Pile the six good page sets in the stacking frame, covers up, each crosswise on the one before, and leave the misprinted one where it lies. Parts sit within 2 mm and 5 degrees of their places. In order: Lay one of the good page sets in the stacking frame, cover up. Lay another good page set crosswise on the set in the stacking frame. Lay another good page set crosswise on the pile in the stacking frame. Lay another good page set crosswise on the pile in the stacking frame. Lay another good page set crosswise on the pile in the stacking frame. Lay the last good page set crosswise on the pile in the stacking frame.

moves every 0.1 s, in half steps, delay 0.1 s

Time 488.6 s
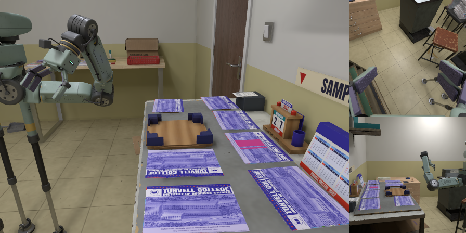C521 R402542419459573446414487549120e419567509

hold
B503497500
B510491500
B521482500
B531474500
B538467501
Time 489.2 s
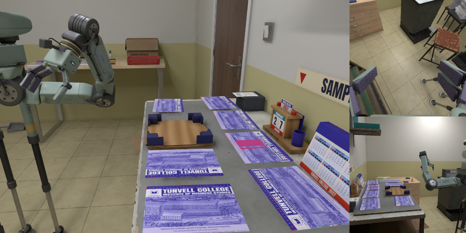C521 R405542413459573446413488549120e421567505

B542463501
B544462501
B543464500
B539467501
B532473501
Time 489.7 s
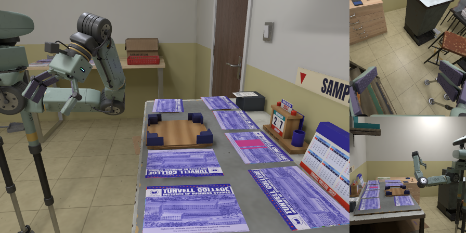C521 R422542388459573446413487548120e437567481

B522481500
B512489500
hold
hold
hold
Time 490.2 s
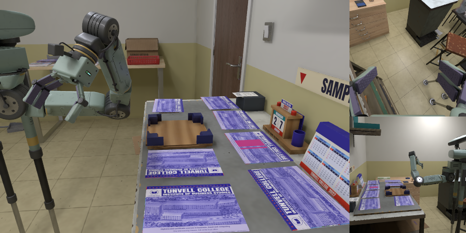C521 R428543379459573446413487548120e444567469

hold
hold
hold
hold
R505514523503496494495e490488545
R508528549508492487487e481476582
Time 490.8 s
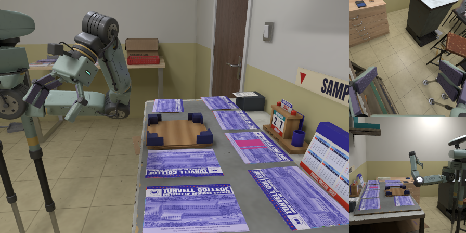C521 R427542380459573446413487548120e444567470

R514540576511486479500e465470614
R518548591513484476484e454482619
R521546602514484474500e442478620
R521548606514484474490e432486616
R523538604514484474500e423480611
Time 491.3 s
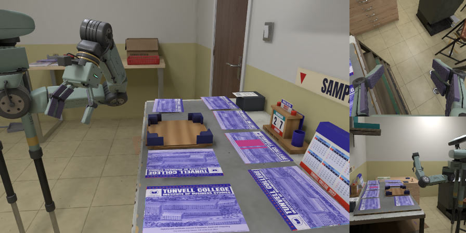C521 R431553399479584449407500537099e434562497

R523536606513484476488
R524532610513482476500e409492595
R522530608513484476489e395482595
R522526610513484476500
R522522610511484475489e403518562
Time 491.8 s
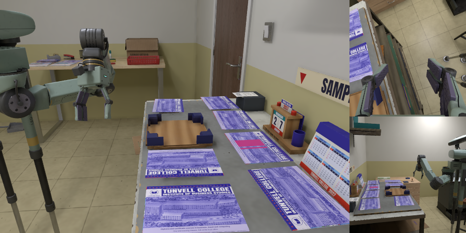C521 R437562427507590458405519524081e411559524

R524520610511484475500e389508560
R522518614511484475489e382506553
R520512609511484477500e403526536
R520510609511484477490e412544525
R522510614511484477500e411548519
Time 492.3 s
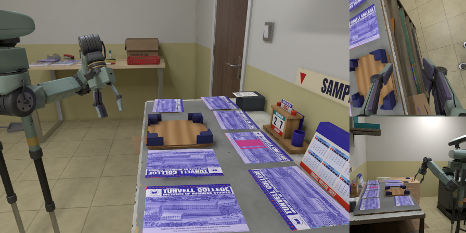C521 R443567456532589469408538513064e384564538

R519506615511486477490e416552511
R517504615509486477500e421552502
R518504613509486477491e426548496
R517502615509486477500e428548493
R516502611509486479492e441548488
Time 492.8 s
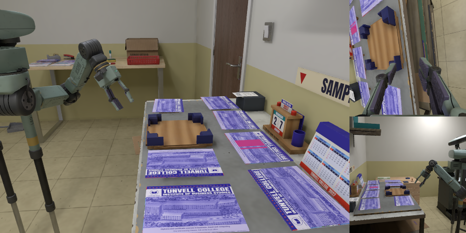C521 R447569483552583480416554506049e362577540

R516502611509486481500
R516502611509486481493
R517502615509488481500
R518504611507490481495
R522510612506490483500
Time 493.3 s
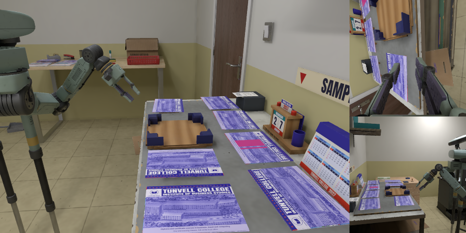C521 R452569515569572494428569501034e348589537

R525516606506490487500
R525520586503494490500
R521518559
R512512530500498498500
hold
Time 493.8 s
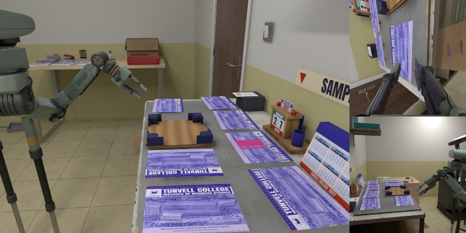C521 R458573539576565500435576499031e345596533

hold
hold
R528522489
R553544481
R555554483
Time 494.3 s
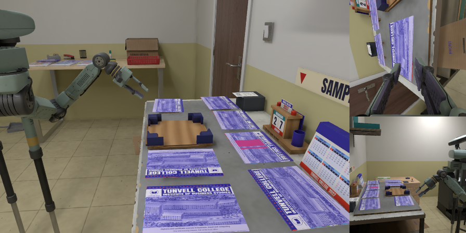C521 R460575540577564501436577499031e347597533

R541546493
R532536500
R530530500
R526518501
R522506501500500498497
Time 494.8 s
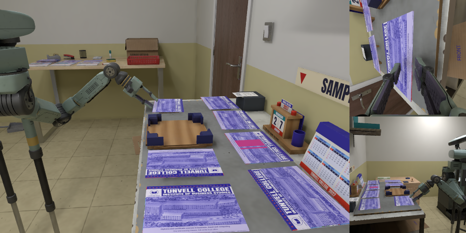C521 R471586538576564501436576499031e353602531

R510492499501500496500
R502480500501500492491
R498472500500500482500
R498470500501500474489
R500472500500500472500
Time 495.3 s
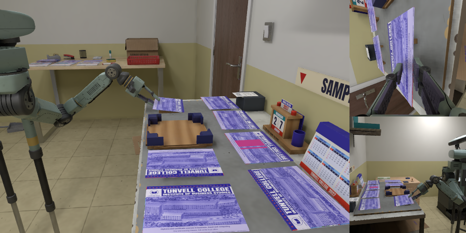C521 R474584538581559501441581500022e353603530

R504474501500500472481
R506480501501498476500
R506486501500500482500
R504492501
hold
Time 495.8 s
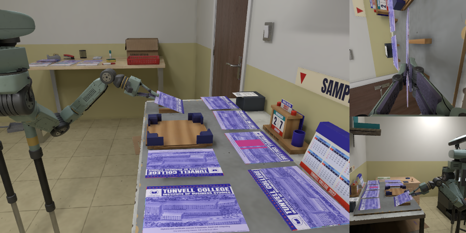C521 R475578538591541502459591500003e351612524

hold
hold
R502478488
R505456474500498500500
R509444445502498502500
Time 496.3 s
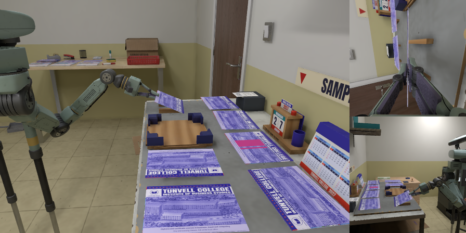C521 R475577537592539501461592499002e351612524

R512450421501496504500
R515464403499496506500
R516474395499496506500
R518484393499498506500
R518486393499498506500
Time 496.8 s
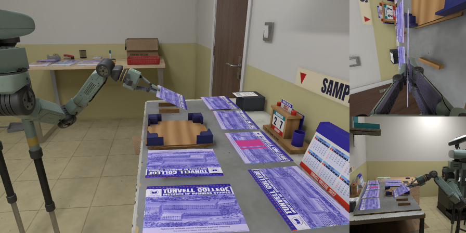C521 R478566520590543504457590498002e360602531

R518490393499498506500e574470506
R516492391499498504500
R516494391499498504500
R518494391499498504500
R518496391499498504500
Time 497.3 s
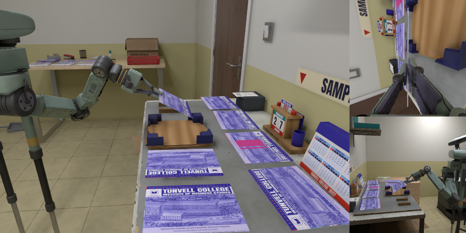C521 R482563492588547506453588497002e380593532

R515498399
R513500415
R510500437
R506500467
hold
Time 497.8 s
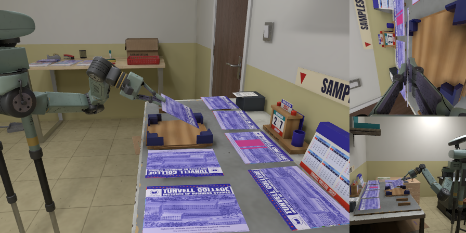C521 R486562466587549508451587496002e400584527

hold
hold
hold
R500516500500498500500
R500534500
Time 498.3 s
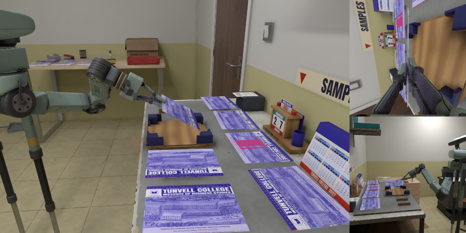C521 R487562464587549507451587496002e401584526

R502542498500498500500
R502540500
R502534500
R500526500500500500510e491522493
R500514500
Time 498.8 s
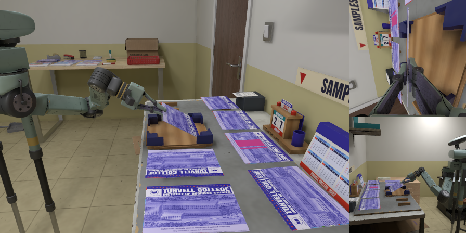C521 R487572464587549508451587495002e398590526

hold
hold
R498502500500500502500
R490520499498500512500
R482538500499500522500
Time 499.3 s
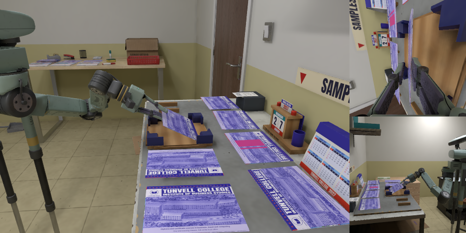C521 R487574464586549508451587495016e397592525

R482548500499500526500
R484548498498500528500e505486505
R488538498497500522500e501476510
R492524499498500516500e500474512
R492512499e499482506
